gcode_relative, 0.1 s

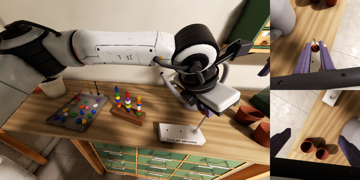R 392 -387 327, 0 0 -100, 94 34 0, 128. L 397 -211 206, 27 -56 -79, -90 -43 0, 21. Base. Head 6 35. Camera 158 9 442, 81 9 -57, 10 -99 0

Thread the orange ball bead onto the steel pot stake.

T2 G91 G1 X3.5 Y-6.6 Z-0.7 A0.0 B0.0 C0.0 S0.0
